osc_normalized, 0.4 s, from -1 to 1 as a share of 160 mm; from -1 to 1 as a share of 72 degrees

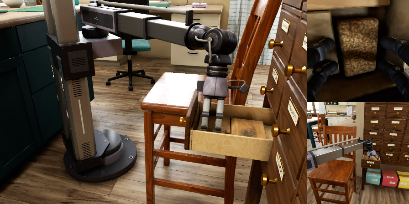R 85 -915 680, -21 -21 -96, -68 -68 30, 60, tips 18 -38 146, 18 38 147, -18 38 147, -18 -38 147. Camera -382 -1395 1069, 45 79 -42, 87 -50 -1

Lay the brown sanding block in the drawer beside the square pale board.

[0.045, 0.051, 0.011, -0.009, 0.012, -0.001, 0.50, 0.000, 0.074, -0.010, 0.000, -0.077, -0.012, 0.000, -0.077, -0.012, 0.000, 0.086, -0.016]
